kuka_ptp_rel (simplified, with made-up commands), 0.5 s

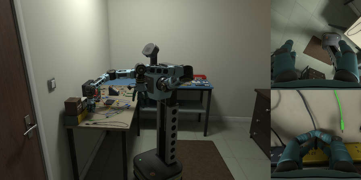R joints 89 42 -103 75 91 -77 -18, 571 -274 854, 2 -1 -100, 62 78 0, 0, tips 19 -6 129, 19 3 129, -19 10 130, -19 -10 130. L joints -5 121 22 102 123 -96 111, 410 368 1136, 0 0 -100, -1 -100 0, 112, tips 19 66 131, 19 -66 131, -19 -66 131, -19 66 131. Torso joints 669. Base. Camera 977 1369 1600, -44 -84 -31, -88 47 -1

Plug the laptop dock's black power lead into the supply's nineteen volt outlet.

R: PTP_REL {A1 -1.77, A2 -4.55, A3 0.18, A4 -4.35, A5 -1.17, A6 1.26, A7 -0.92}
L: PTP_REL {A1 0.15, A2 -0.04, A3 -0.01, A4 0.16, A5 0.00, A6 -0.04, A7 0.12}
